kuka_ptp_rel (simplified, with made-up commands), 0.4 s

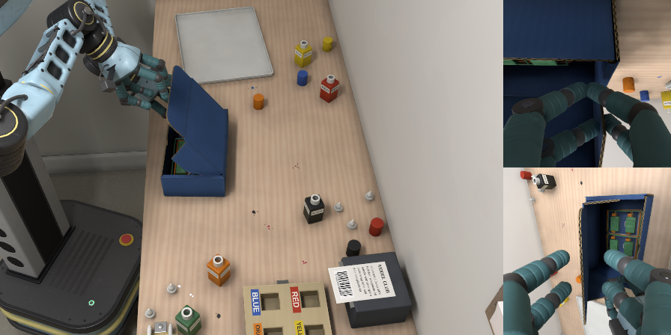R joints 70 24 -95 126 31 -87 -94, 400 20 1073, 57 19 -80, -77 -23 -59, 32, tips 18 -24 131, 19 24 131, -19 23 131, -19 -24 131. L joints -7 27 -50 115 -37 -76 -12, 398 144 923, 72 22 -66, -30 95 -1, 0, tips 19 6 131, 19 -7 130, -19 6 122, -19 22 132. Torso joints 863. Base. Camera 869 -771 1903, -20 61 -77, 95 31 0

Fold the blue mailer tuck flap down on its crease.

R: PTP_REL {A1 -0.29, A2 -0.13, A3 -0.33, A4 -0.95, A5 -0.44, A6 0.81, A7 -0.22}
R: GRIP(31.8)
